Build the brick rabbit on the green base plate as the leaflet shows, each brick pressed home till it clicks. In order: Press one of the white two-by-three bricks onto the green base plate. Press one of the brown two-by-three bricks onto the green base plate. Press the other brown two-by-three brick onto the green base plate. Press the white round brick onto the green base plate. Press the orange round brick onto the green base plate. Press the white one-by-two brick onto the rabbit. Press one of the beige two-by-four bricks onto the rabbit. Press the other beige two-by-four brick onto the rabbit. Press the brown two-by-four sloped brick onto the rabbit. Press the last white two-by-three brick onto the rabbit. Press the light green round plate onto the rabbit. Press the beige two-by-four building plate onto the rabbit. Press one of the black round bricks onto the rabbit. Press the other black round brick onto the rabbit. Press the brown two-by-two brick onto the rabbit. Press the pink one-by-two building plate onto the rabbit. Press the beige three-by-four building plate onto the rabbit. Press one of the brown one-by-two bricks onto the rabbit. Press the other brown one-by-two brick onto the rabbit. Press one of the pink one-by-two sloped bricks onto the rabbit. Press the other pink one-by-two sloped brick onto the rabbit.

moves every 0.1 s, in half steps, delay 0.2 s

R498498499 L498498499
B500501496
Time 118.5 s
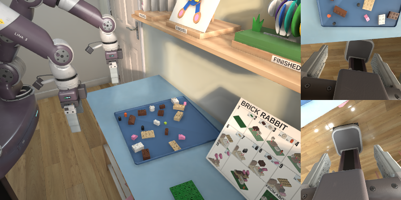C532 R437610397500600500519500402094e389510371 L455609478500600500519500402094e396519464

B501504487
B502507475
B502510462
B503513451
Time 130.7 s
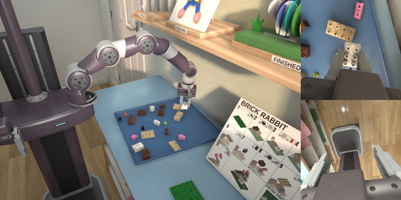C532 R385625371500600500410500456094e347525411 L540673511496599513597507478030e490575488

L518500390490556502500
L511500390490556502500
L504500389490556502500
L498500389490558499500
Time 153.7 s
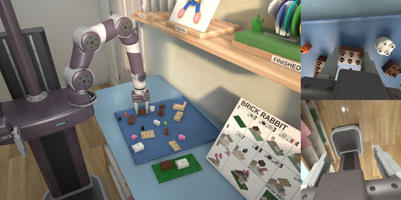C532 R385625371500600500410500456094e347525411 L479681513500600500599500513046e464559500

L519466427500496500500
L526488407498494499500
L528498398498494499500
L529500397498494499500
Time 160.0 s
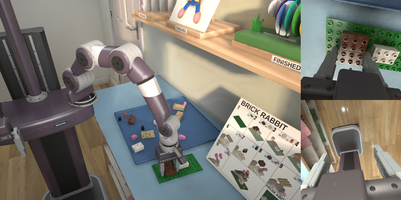C532 R385625371500600500410500456094e347525411 L512682408500600500594500533053e477569429

L485476587500508500500
L482492602502510501500
L484498607502510501500
L483498608502510501492
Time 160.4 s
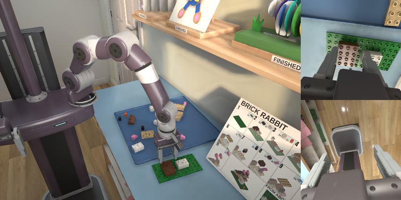C532 R385625371500600500410500456094e347525411 L510674420501600499596500530053e475560437

L483498608500510500500
L483498608501510498500
L483498608503510500500
L483498608503512500500
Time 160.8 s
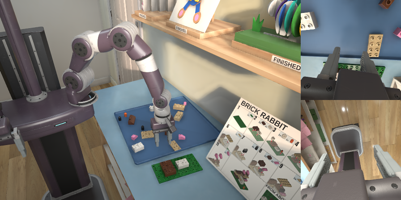C532 R385625371500600500410500456094e347525411 L506674443500600499597500522045e475556451

L482500610502512501500
L482500610502510501500
L483498608503510500500
L483498608503510500500
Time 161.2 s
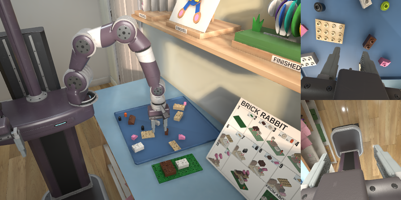C532 R385625371500600500410500456094e347525411 L502674466500600499599500514045e474554466

L483498608503510500500
L483500608503510500500
L483500608502510501500
L483500608502510501500
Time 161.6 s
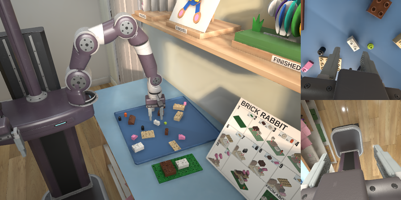C532 R385625371500600500410500456094e347525411 L499674489500600499600500507045e472554481

L483500605503510500500
L485500599503510500500
L488506571503508500500
L494512539
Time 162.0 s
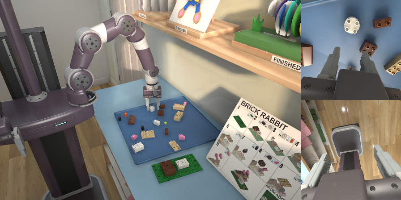C532 R385625371500600500410500456094e347525411 L495674512500600499600500499045e468556495

L499508517
L499502504
L497498500500500500500
L498498499
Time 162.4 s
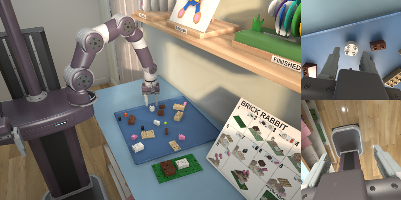C532 R385625371500600500410500456094e347525411 L493676523500600500600500496045e467559502

hold
hold
hold
hold
L500498497
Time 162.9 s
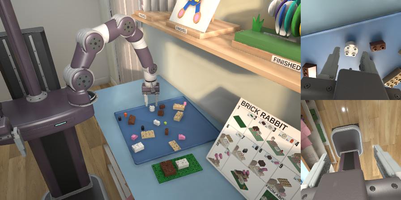C532 R385625371500600500410500456094e347525411 L493676523500600500600500496045e467559502

hold
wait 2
L497508500
L497518500
L500526500
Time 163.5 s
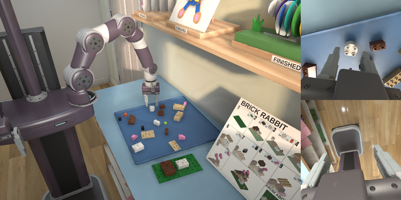C532 R385625371500600500410500456094e347525411 L493676522500600500600500496045e467559502

L500528500500502500500
L498520499
L497510500
L498502499
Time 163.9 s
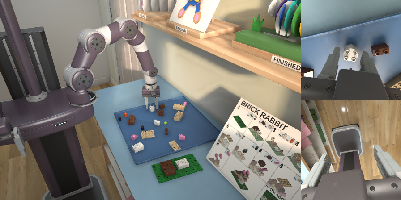C532 R385625371500600500410500456094e347525411 L493682523500600500600500495045e469563503

hold
L498498499
L498498499501500498460
L498498499501500498460
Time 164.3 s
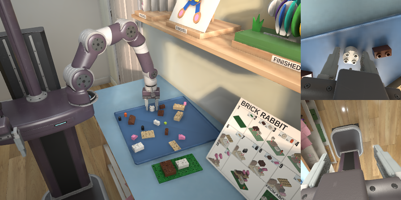C532 R385625371500600500410500456094e347525411 L493683523500600500600500495045e469564504

L498498499500500500469
hold
hold
hold
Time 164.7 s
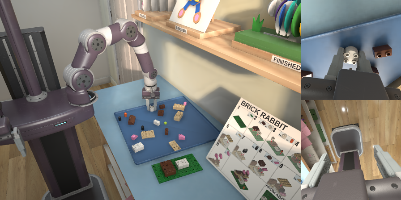C532 R385625371500600500410500456094e347525411 L493683522500600500600500495030e469564504

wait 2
L499482502
L498464496
L499452473500508500500
L501452446500516500500
L504468417500524500500
